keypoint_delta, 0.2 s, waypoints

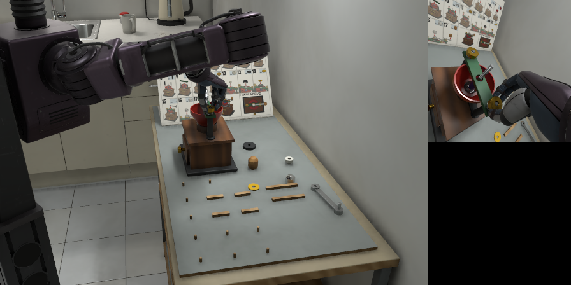R -12 446 1066, 0 100 -1, 72 1 69, 19, tips 13 23 104, 21 55 105, 5 55 105, -8 33 49, -18 33 44. Base. Camera 656, 0 46 89, 100 0 0

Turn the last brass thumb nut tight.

R500499500509501517496500483t502515496i498492498m499492497r500501499l500501499 B500500500
